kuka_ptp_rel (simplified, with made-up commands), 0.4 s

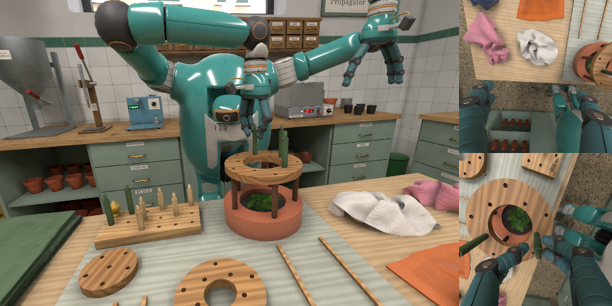R joints 110 37 -78 107 -73 85 73, 345 21 1037, -3 1 -100, -94 -34 2, 20, tips 0 -19 146, 12 18 147, -12 18 147. L joints 98 92 -60 110 -66 106 -45, 370 337 1157, 0 0 -100, 0 -100 0, 126, tips 0 75 145, 12 -74 147, -12 -74 147. Torso joints 481. Base. Camera 900 -151 1160, -94 17 -30, 19 98 -4

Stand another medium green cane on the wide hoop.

R: PTP_REL {A1 1.08, A2 3.95, A3 2.10, A4 1.43, A5 2.70, A6 2.34, A7 -1.51}
R: GRIP(20.4)
R: SET_middle({middle_x 0.0, middle_y -0.4, middle_z -1.0})
L: PTP_REL {A1 0.07, A2 -0.15, A3 -0.01, A4 -0.01, A5 -0.01, A6 0.05, A7 0.15}
